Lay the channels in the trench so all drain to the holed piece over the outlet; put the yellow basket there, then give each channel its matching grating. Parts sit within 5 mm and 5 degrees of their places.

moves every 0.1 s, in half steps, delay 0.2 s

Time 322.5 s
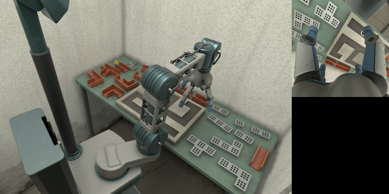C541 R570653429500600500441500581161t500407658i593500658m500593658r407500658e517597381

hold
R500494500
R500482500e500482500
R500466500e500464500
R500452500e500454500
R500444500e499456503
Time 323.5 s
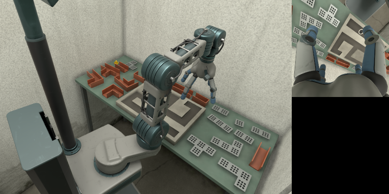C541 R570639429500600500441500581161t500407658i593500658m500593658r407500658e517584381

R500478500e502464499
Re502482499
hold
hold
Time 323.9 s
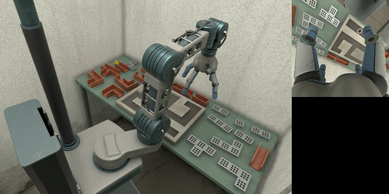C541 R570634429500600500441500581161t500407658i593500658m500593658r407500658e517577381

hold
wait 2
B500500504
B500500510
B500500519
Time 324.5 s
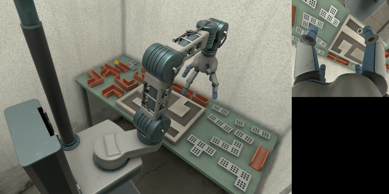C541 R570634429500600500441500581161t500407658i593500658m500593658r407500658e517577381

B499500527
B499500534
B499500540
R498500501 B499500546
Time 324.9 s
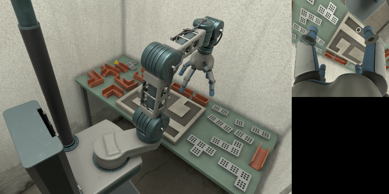C541 R565634436500600500436500577161t500407658i593500658m500593658r407500658e515577385

B499500552
B499500557
B498500562
B498500567
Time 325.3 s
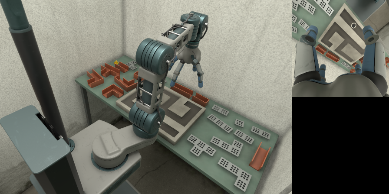C541 R551634450500600500425500567161t500407658i593500658m500593658r407500658e509577392

R498498501 B498500571
B499500575
B499500578
B498500580
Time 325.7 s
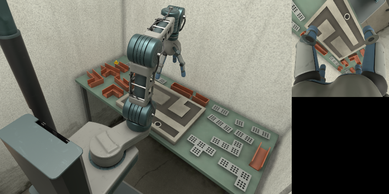C541 R529634466500600500413500550161t500407658i593500658m500593658r407500658e500577401

B498500581
B498500582
B498500582
B498500582
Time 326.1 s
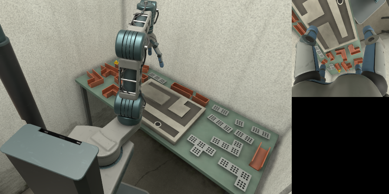C541 R500634478500600500404500527161t500407658i593500658m500593658r407500658e487577408

B498500580
B498500578
B498500576
B498500573
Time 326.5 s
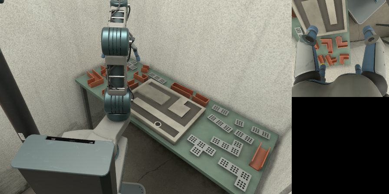C541 R468634483500600500400500502161t500407658i593500658m500593658r407500658e473577412

B498500568
B499500563
B499500559
B499500553
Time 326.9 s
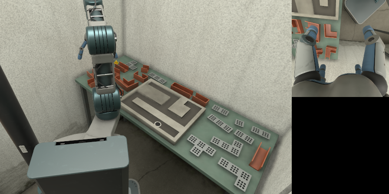C541 R440634481500600500402500480161t500407658i593500658m500593658r407500658e461577413

R502500499 B499500547
B499500540
B499500534
B499500527
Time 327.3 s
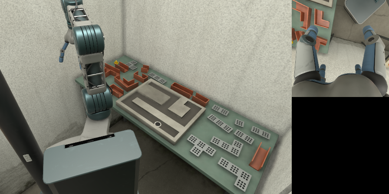C541 R420634475500600500406500465161t500407658i593500658m500593658r407500658e452577412

R503500501 B499500520
B500500512
B501500505
B508500501
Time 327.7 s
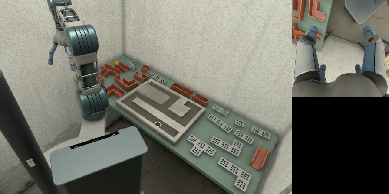C541 R411634471500600500409500458161t500407658i593500658m500593658r407500658e449577411

B523500500
B537500499
B543500499
B541500499
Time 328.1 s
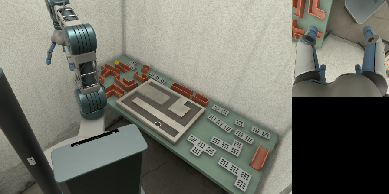C541 R408633477500600500410500457161t500407658i593500658m500593658r407500658e445577419

B530500500
B514500500
B503500496
B501500489
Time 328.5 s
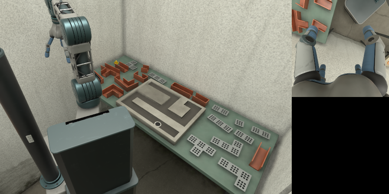C541 R401634492500600500410500457161t500407658i593500658m500593658r407500658e439577431

B504500479
R501502504 B507500470
B509500462
R503500501 B510499454
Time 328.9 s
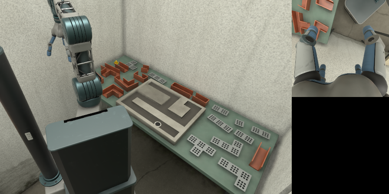C541 R405634495500600500408500461161t500407658i593500658m500593658r407500658e441577433

B511499447
B513499442
R503500501 B514499437
B515499431
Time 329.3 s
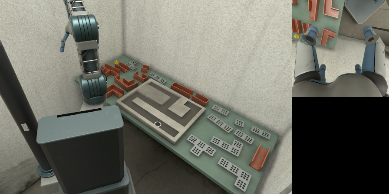C541 R423634505500600500403500475161t500407658i593500658m500593658r407500658e449577439

B516499426
B517499423
B518499421
B518498420
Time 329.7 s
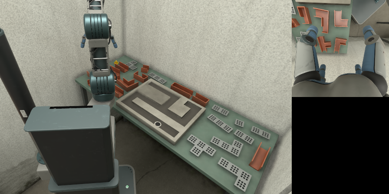C541 R450634514500600500400500497161t500407658i593500658m500593658r407500658e462577444

B518498420
B518498421
B517498424
B516499426
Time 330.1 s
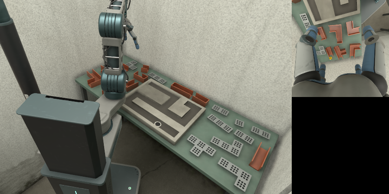C541 R483634518500600500402500522161t500407658i593500658m500593658r407500658e477577447

B516499430
B515499433
B514499438
B512499444
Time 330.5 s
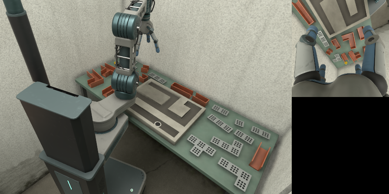C541 R512634515500600500410500543161t500407658i593500658m500593658r407500658e490577447

B511499452
B509499459
R498500501 B507499467
B505499475
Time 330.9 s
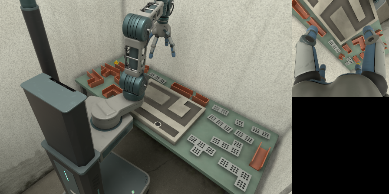C541 R533634508500600500418500557161t500407658i593500658m500593658r407500658e499577445

B504499484
R498498501 B502499492
hold
hold
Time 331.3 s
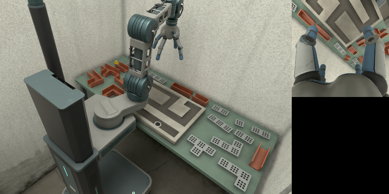C541 R541634504500600500422500563161t500407658i593500658m500593658r407500658e502577444

hold
hold
R500510500t500508500i492500500m500492500r508500500 B500500500
R503526501500502500500t500512500i488500500m500488500r512500500
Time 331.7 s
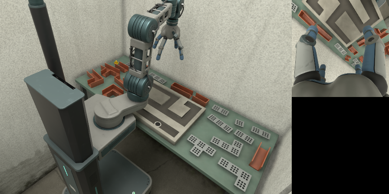C541 R541634504500600500422500563161t500407658i593500658m500593658r407500658e502577444

R513552501500508500500t500511500i489500500m500489500r511500500
R523572502500516500500t500511499i490500499m500490499r510500499
R538584504500526500500t500511500i489500500m500489500r511500500
R551588505500534500500t500511500i489500500m500489500r511500500
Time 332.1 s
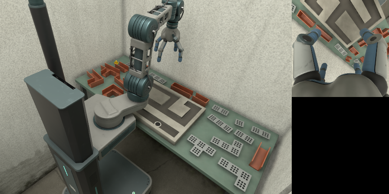C541 R543641504500600500425500566143t500419658i581500658m500581658r419500658e504578444

R558590505500538500500t500512500i489500500m500489500r511500500
R559588507502538499500t500511500i489500500m500489500r511500500
R560588508501538497500t500511500i489500500m500489500r511500500
R562588507501538497500t500510500i489500500m500489500r511500500
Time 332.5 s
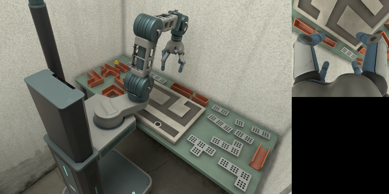C541 R553660505499600499443500582115t500435658i568500658m500568658r432500658e511579452

R562588507502538499500t500505500i490500500m500490500r510500500
R562588507502538499500t500504500i495500500m500495500r505500500
R557586506501536497500t500502500i499500500m500499500r501500500
R547580505501532497500t500508499i490500499m500490499r510500499
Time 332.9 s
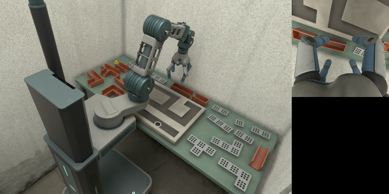C541 R566679507499600500468500595093t500445658i556500658m500556658r444500658e523585461

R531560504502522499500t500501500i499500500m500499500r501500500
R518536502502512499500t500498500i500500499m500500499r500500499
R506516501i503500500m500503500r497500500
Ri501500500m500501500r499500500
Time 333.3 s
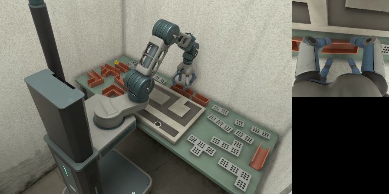C541 R574694508499600500487500599084t500449657i551500658m500551658r449500658e531591467

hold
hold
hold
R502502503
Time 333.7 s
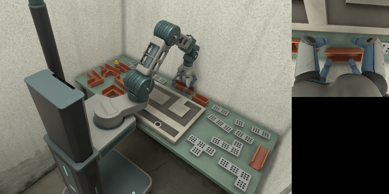C541 R575695508500600500488500599088t500446657i553500657m500553657r447500657e531591467

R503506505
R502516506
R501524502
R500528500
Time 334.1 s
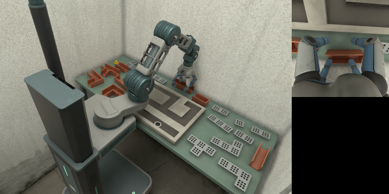C541 R575696509500600500488500599088t500446657i553500657m500553657r447500657e531592468

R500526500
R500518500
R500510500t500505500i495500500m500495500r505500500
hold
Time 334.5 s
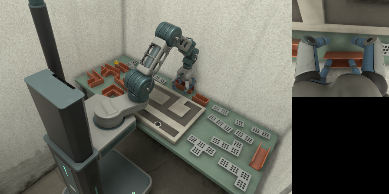C541 R575702509500600500488500599088t500446657i553500657m500553657r447500657e533594469

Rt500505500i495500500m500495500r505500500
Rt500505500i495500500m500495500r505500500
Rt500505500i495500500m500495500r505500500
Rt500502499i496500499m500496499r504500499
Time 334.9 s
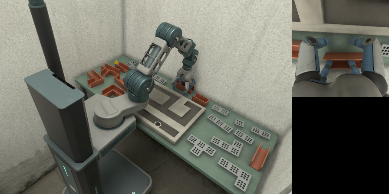C541 R575703509500600500488500599078t500452657i549500657m500549657r451500657e533594470

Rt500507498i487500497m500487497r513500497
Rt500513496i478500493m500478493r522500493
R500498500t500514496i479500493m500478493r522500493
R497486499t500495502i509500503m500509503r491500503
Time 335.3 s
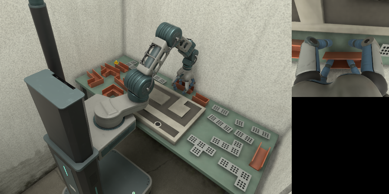C541 R575703509500600500488500599063t500459656i539500656m500540656r461500656e533594470

R494472499t500489504m500519506
R477452501500502500500m500518505
R454440503m500506501
R422452505500502500500
